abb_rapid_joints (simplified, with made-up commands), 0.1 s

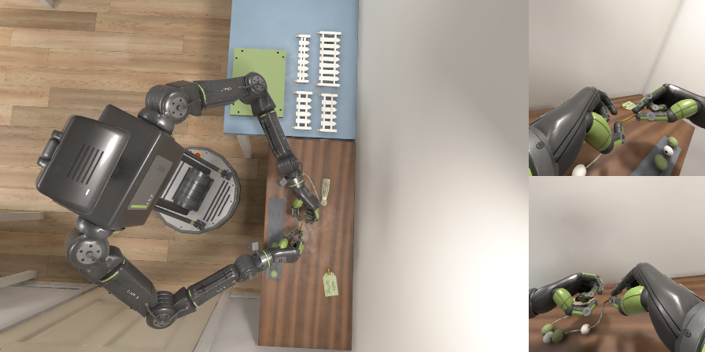R joints 51 27 -74 86 19 -14 90, 564 65 132, 10 81 -58, 94 11 31, 0, tips 16 39 124, 17 54 126, 6 44 68, -10 42 61, -22 40 55. L joints 34 45 -58 91 21 -3 90, 565 108 108, 25 -83 -49, -95 -13 -28, 5, tips 17 -32 106, 18 -62 107, 7 -43 74, -10 -40 65, -22 -39 59. Torso joints 461. Base. Camera 415 82 1263, -5 10 -99, 89 46 0
T_ROB_R: MoveAbsJ [51.2,26.8,-73.8,86.2,18.9,-13.8,90.1], v10, fine, tool0;
T_ROB_R: g_MoveTo 0.0;
T_ROB_R: Set_thumb [16.0,39.4,124.2];
T_ROB_R: Set_index [16.9,53.6,125.8];
T_ROB_R: Set_middle [6.4,43.6,67.6];
T_ROB_R: Set_ring [-9.6,41.7,60.7];
T_ROB_R: Set_little [-21.6,40.4,54.7];
T_ROB_L: MoveAbsJ [34.5,44.8,-58.0,91.3,21.1,-3.3,90.2], v10, fine, tool0;
T_ROB_L: g_MoveTo 5.4;
T_ROB_L: Set_thumb [17.3,-32.1,106.2];
T_ROB_L: Set_index [17.9,-62.0,107.1];
T_ROB_L: Set_middle [6.6,-43.1,73.6];
T_ROB_L: Set_ring [-9.9,-40.1,65.4];
T_ROB_L: Set_little [-21.6,-38.8,59.1];
Set_torso [461.0];
Set_base [0.0,0.0,0.0];

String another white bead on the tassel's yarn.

T_ROB_R: Set_thumb [16.5,44.1,122.8];
T_ROB_R: Set_index [17.3,48.9,123.6];
T_ROB_R: Set_middle [6.4,43.6,68.0];
T_ROB_R: Set_ring [-9.7,41.7,60.9];
T_ROB_R: Set_little [-21.4,40.3,54.8];
T_ROB_L: MoveAbsJ [31.0,40.7,-53.2,91.4,19.3,-8.9,89.7], v200, fine, tool0;
T_ROB_L: g_MoveTo 3.9;
T_ROB_L: Set_thumb [17.2,-32.6,106.1];
T_ROB_L: Set_index [17.9,-61.4,107.1];
T_ROB_L: Set_middle [6.6,-43.6,73.5];
T_ROB_L: Set_ring [-9.9,-40.2,65.7];
T_ROB_L: Set_little [-21.3,-38.8,59.5];
